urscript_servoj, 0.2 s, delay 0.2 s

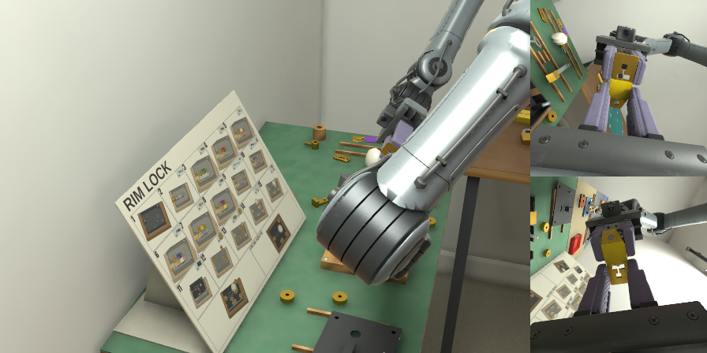R joints 37 60 -100 111 6 39 93, 263 -56 200, 0 100 0, -50 0 87, 26. L joints 45 44 -118 109 23 26 -84, 234 -38 183, 1 -100 1, -49 0 87, 26. Torso joints 594. Base. Camera 124 1078 826, 27 -81 -52, -95 -31 -2
servoj([0.6539, 1.0477, -1.7485, 1.9423, 0.1128, 0.6810, 1.6213]) # right
rq_move(185) # right
servoj([0.7768, 0.7672, -2.0526, 1.9065, 0.3997, 0.4609, -1.4742]) # left
rq_move(185) # left
set_torso([0.594])
set_base([0.000, 0.000, 0.0000])

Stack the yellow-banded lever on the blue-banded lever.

rq_move(144) # right
servoj([0.7764, 0.7679, -2.0529, 1.9073, 0.3997, 0.4601, -1.4744]) # left
rq_move(255) # left
set_base([0.000, 0.000, -0.0001])
